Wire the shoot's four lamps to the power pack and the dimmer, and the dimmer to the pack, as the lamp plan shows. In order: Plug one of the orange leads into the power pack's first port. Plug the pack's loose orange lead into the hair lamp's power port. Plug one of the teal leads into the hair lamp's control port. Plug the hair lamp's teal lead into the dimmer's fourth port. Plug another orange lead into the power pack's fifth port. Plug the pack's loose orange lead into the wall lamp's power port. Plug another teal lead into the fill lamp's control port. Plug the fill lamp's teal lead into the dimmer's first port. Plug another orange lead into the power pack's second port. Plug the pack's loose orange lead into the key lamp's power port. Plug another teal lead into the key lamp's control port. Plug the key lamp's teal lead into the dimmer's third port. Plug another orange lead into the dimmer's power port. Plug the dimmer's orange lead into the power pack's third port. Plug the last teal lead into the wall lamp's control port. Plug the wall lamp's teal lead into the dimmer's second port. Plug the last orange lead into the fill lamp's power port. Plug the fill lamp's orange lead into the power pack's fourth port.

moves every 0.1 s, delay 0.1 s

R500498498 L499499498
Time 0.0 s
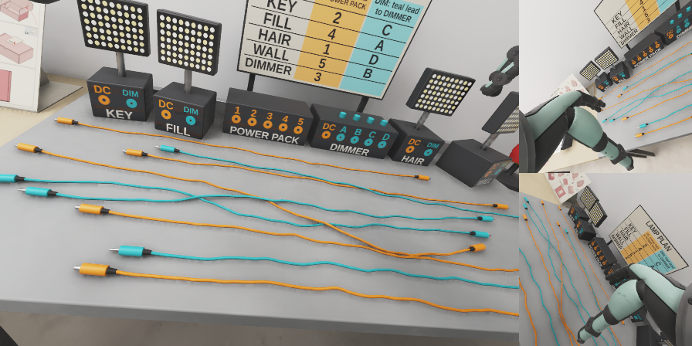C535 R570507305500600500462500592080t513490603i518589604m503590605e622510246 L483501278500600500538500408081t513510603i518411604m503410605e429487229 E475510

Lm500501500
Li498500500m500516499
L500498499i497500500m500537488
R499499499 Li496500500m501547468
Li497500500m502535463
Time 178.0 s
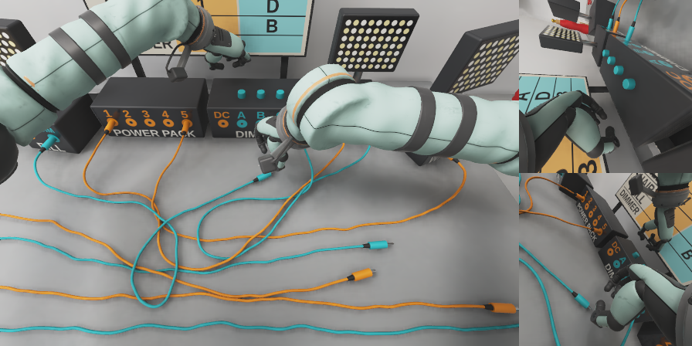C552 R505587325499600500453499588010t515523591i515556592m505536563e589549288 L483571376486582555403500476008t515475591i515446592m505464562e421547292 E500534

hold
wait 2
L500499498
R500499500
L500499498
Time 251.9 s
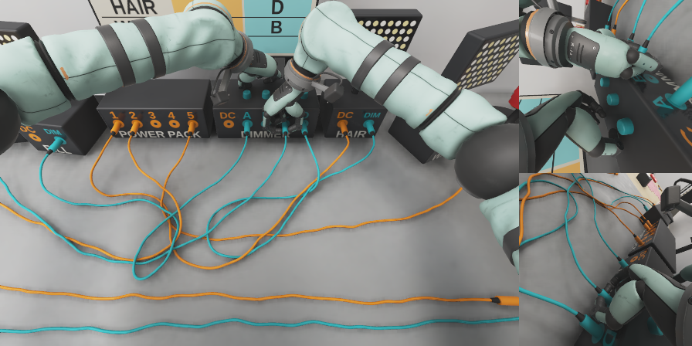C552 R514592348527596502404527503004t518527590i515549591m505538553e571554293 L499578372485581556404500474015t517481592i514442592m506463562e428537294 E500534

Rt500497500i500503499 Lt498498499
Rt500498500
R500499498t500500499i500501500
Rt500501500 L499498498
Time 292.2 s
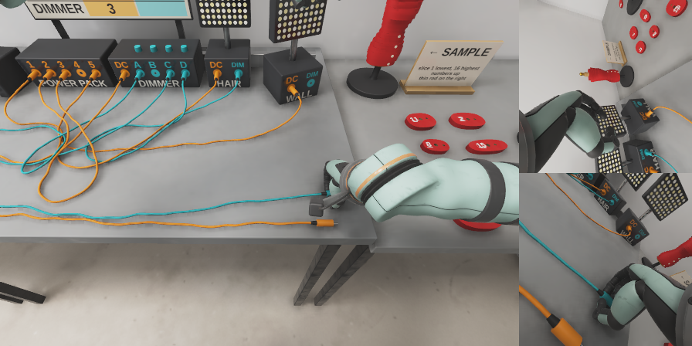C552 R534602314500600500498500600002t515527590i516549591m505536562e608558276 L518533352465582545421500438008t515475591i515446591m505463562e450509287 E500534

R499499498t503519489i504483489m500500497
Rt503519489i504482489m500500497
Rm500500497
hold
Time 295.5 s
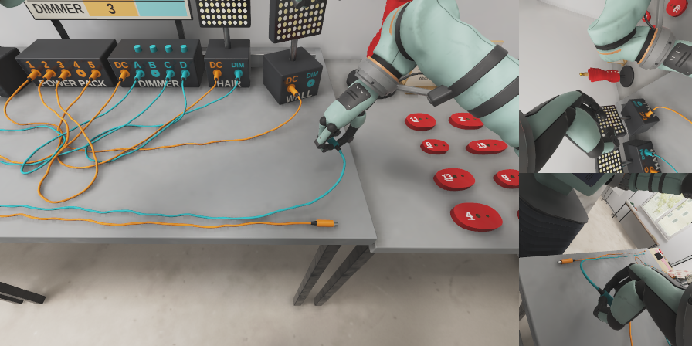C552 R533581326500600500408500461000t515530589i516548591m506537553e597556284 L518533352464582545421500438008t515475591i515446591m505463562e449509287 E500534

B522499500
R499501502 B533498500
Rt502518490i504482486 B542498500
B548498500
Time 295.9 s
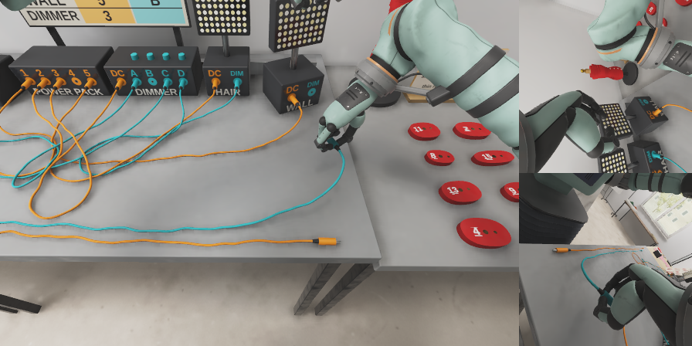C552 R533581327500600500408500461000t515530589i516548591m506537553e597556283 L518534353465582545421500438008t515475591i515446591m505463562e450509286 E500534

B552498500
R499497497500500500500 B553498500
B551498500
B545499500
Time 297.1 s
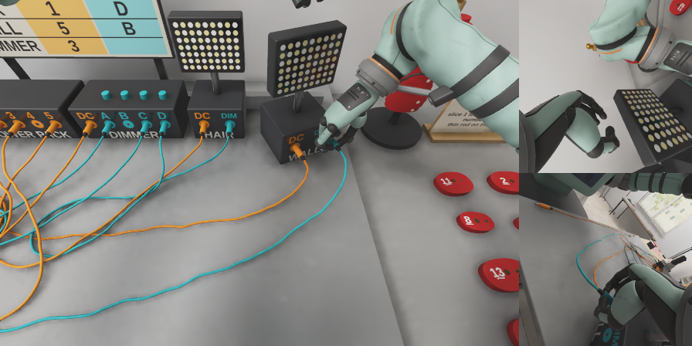C552 R533580326500600500408500461000t514530589i516548590m506537553e598556284 L518533352465582545421500438008t515475591i515446591m505463562e449508287 E500534

hold
hold
hold
hold
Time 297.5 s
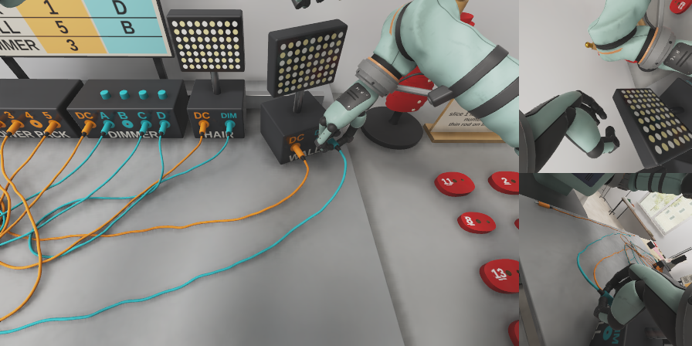C552 R533581325500600500408500461000t514530589i516548590m506537553e597556283 L518533352464582545421500438008t515475591i515446591m505463562e449509286 E500534

hold
R501506501 L499505498
R503514503500501500500 L499510497
R504518504501502500500 L499512497
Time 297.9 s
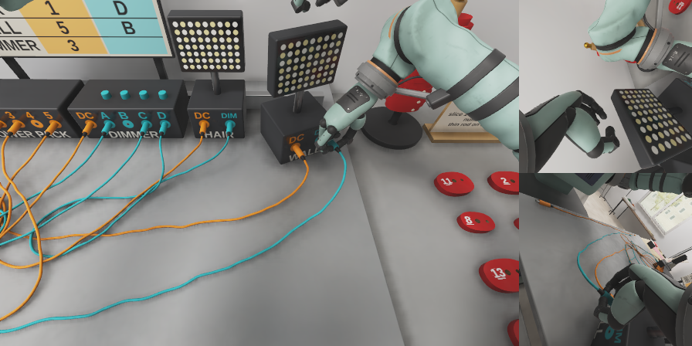C552 R533583326500600500408500461000t514530589i516548590m506537553e597557283 L518535352464582545421500438008t515475591i515446591m505463562e449509287 E500534

R504518505 L499512498
R503514505 L499510498
R501510504500501500500 L499507498
R499505505 L499505499
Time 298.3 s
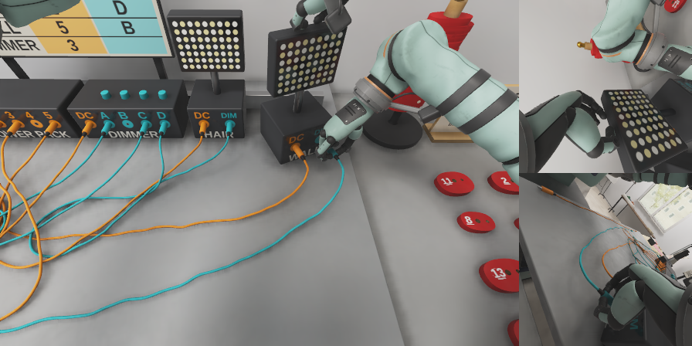C552 R535591329500600501407500463000t514530589i516548590m506537553e597561282 L518541351464582545421500438008t514475590i515446591m505463562e448511288 E500534

R498502506 L499505499
L499506499
L499505500499501500500t501501501i500501501
R499498500 L499505500
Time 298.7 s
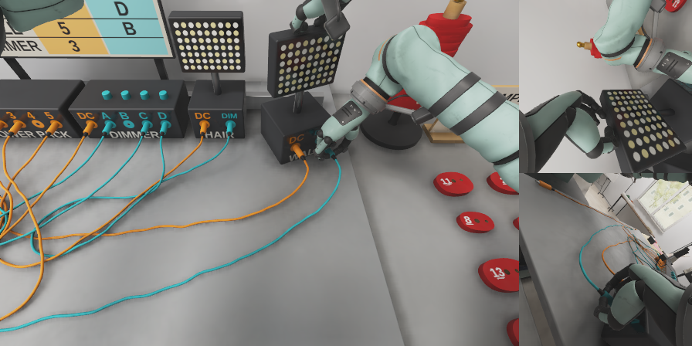C552 R535592331500600500407500464000t514530589i516548590m506537553e596563284 L518541352465582546421501438008t514474590i515445591m505463562e448512289 E500534

hold
Lt501499500i500501500
Lt502495499i501504499m500500498
R500498500 Lt502492498i501507498m500500497
R500498501 Lt502491497i501509497
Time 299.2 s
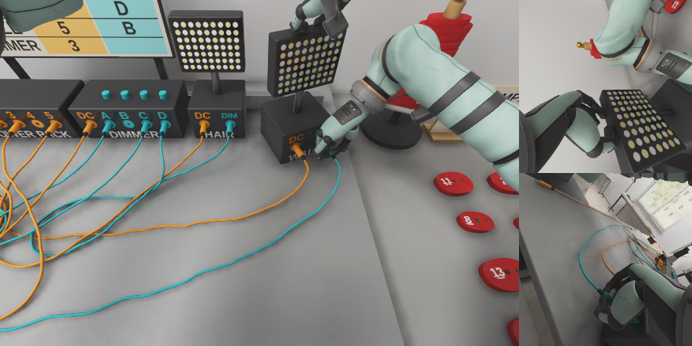C552 R535592331500600501407500464000t514530589i516548590m506537553e595563284 L518541352465582545421501438005t514473589i515446589m505463561e448512289 E500534

L499504499i501506499m500500497
Lt501499500i500503501
Lt500503502i500500502m500500497
Lt500505503i500499503
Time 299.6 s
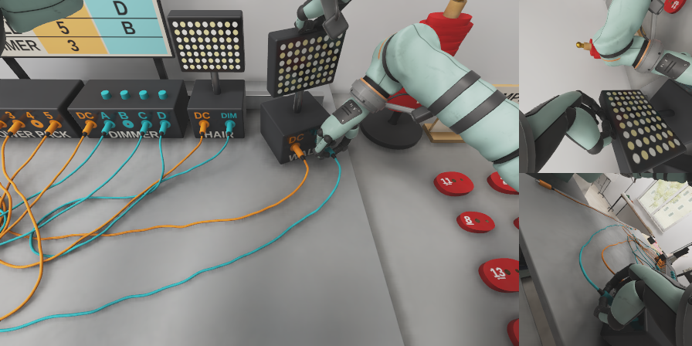C552 R535592331500600501407500464000t514530589i516548590m506537553e595562284 L518541352465582545421501439000t515466587i516451588m505463558e447512289 E500534

R499498500 Lt500506503i499497503m500500497
R498498502 Lm500499499
R497498504501501500500 Lt500505502i499497502m500500501
R497498505501502500500 Lt500505502i499496502m500500502
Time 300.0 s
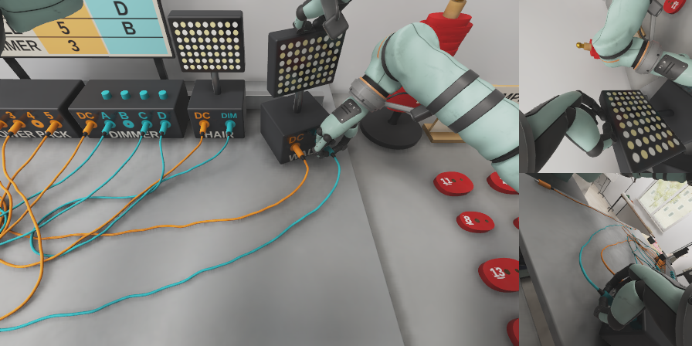C552 R534592332500600501407500464000t514530589i516548590m506537553e595562284 L518541352465582545421501439000t514469588i516451589m505463555e448512289 E500534

R497499504 Lm500500503
Li499496503m500500503
Lt501504502
Lm500500502
hold
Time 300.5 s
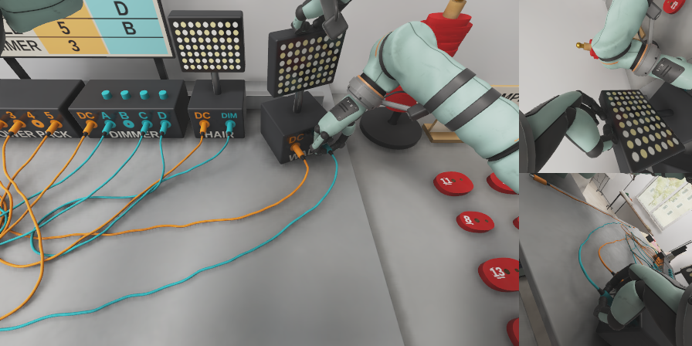C552 R534592334500600501406500465000t515530589i516548590m506537553e594562285 L518541352465582545421500439003t514472588i515450588m505463559e447512289 E500534

R499499501 Lm500500502
R498499503
R498499505
R498499506
R498499506
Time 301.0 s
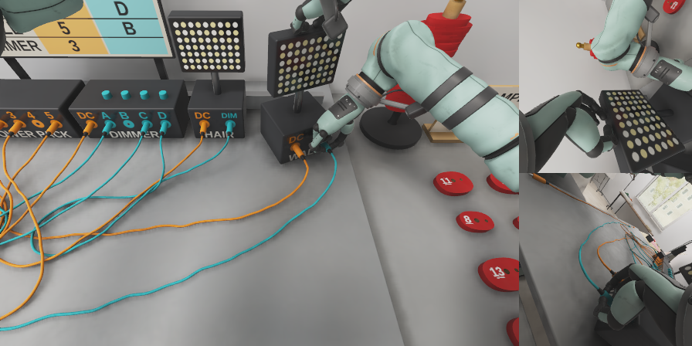C552 R533592335500600501406500465000t515530589i516548590m506537553e593562286 L518541352465582545421500439003t514472588i515450589m505463561e448512289 E500534

R498499506
R497499507
R497499509
R497499507
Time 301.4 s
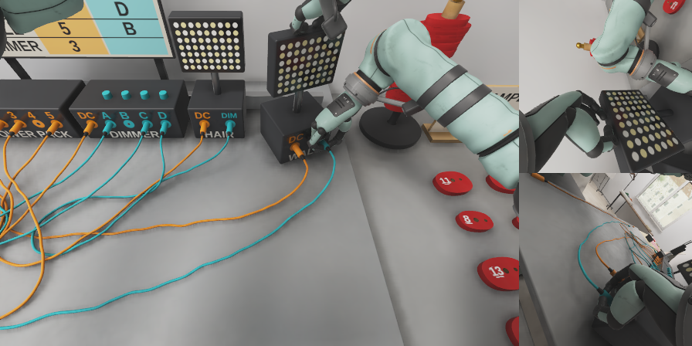C552 R533592337500600502406500465000t516530589i516548591m506537553e591562287 L518541352465582545421500439004t514473588i515449589m505463561e447512290 E500534

Rt501518488i504482487
hold
R499499504
hold
R499499502t500510495i502490494 L499502501
R500498499500500500500t500499500i500499500 L499497500500500500500t500503502i499496502m500500501
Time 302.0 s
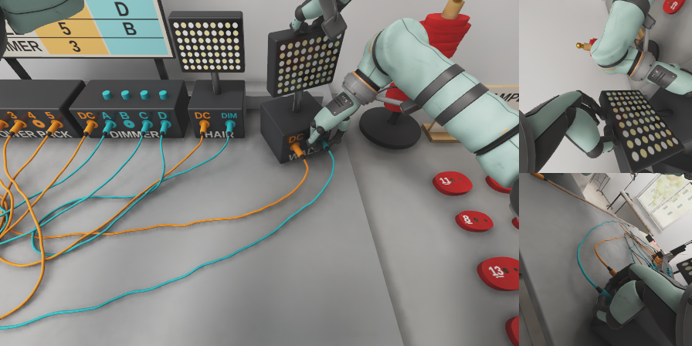C552 R532592338500600502406500465000t517530589i516548591m506537553e590562288 L518541352465582545421500439004t514473589i515449589m505463561e447513290 E500534

R500498497i500501500 L499495499t500504502i499495502
Rt500499500 Lt500504501m500500501
Rt500499500i500501500 Lm500500501
Rt500498500i500502500
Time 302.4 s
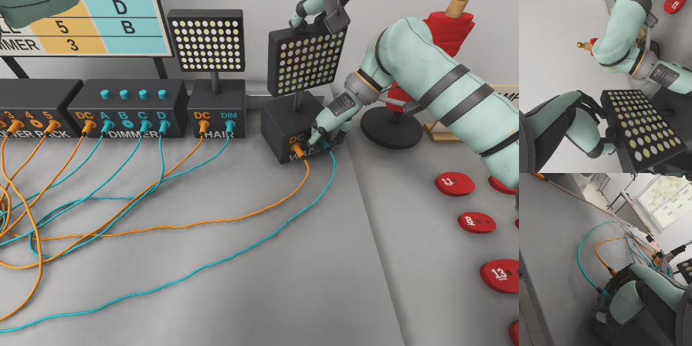C552 R533592336499600502406500465003t517528589i515550591m506537553e591562285 L518540351465582545421500439011t514477590i514444591m505463562e447511288 E500534

Rt500497500i500502499
hold
Rt499499500i500502500m500499503
Rt498500501i499502501m500500505
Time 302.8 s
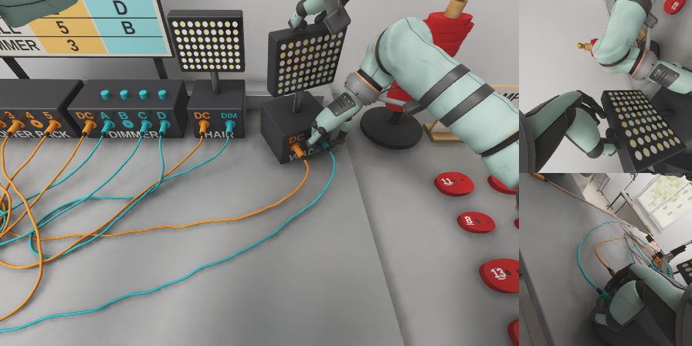C552 R533592336499600502406500465007t517525589i515552590m506537553e591562286 L518540351465582545421500439011t514478590i514444591m505463562e447511288 E500534

R500496498t498500501m500500505 L498494496
R500490497m500500505 L498487492500499499500
R501484493m500500504 L493489483499496497500
R503482489t499499500m500500503 L483500470497492495500
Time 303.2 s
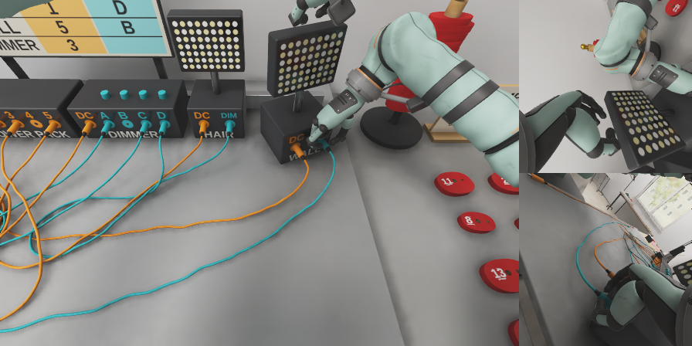C552 R533589335499600502406500465007t515525590i515554591m506537559e592561285 L518537348466583545422501437011t514478590i514444591m505463562e447510287 E500534

R506480484501501500500m500500502 L474512463496489493500
R508478476502502500500 L468522461495487491500e464492493
R505477477505506500500 L464528463493484490500t500499500
R498477487512512501500 L461532467492483489500
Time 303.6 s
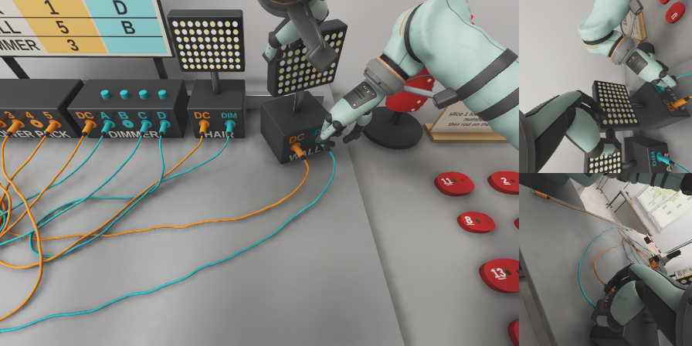C552 R536581328500600506405502468008t515524590i515554591m506536562e599557282 L506544333469589535434506425012t514478590i514444591m505463562e434505284 E500534

R491479496516517501500 L459534472493482489500
R488482502517518501500 L457535476492481488500
R487484504518518501500 L456537480492481488500
R487484505519518501500 L455538485492481488500
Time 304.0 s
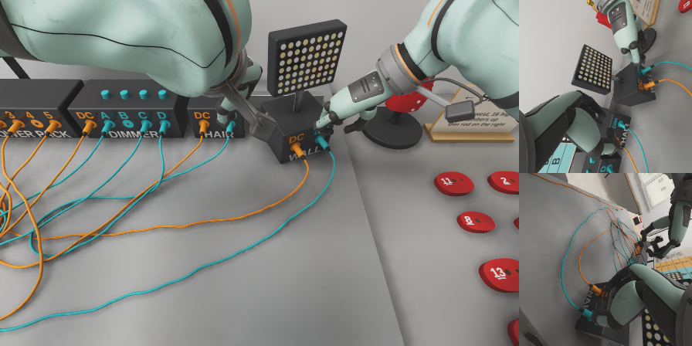C552 R532572328503596529400506493008t515524590i515554591m506536562e606555278 L489560321479596518458508409011t514477590i514444591m505463562e417506281 E500534

R487484504518517502500 L455538492492481488500
R488486503516515502500 L456537499492481488500
R491489503512512501500 L463531503494483490500
R493492502509509500500 L473522506496488493500
